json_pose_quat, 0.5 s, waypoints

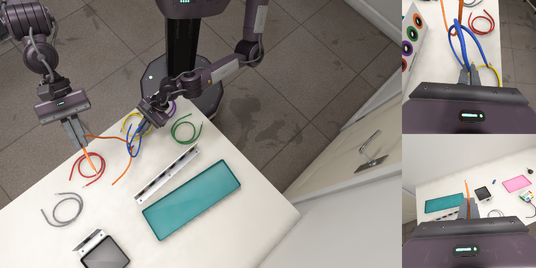R 636 -377 417, 76 21 -61, 26 -96 0, 5. L 495 -253 64, 41 -57 -71, -81 -58 0, 5. Camera 894 -195 1136, -31 14 -94, 17 98 9
{"right": {"position": [0.636, -0.377, 0.417], "rotation": [0.058, -0.889, -0.120, -0.437], "gripper": 0.005}, "left": {"position": [0.495, -0.253, 0.064], "rotation": [0.173, 0.821, -0.424, 0.341], "gripper": 0.005}}

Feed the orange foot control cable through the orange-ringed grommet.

{"right": {"position": [0.669, -0.438, 0.464], "rotation": [0.034, -0.875, -0.066, -0.479], "gripper": 0.000}, "left": {"rotation": [0.174, 0.821, -0.424, 0.341], "gripper": 0.000}}
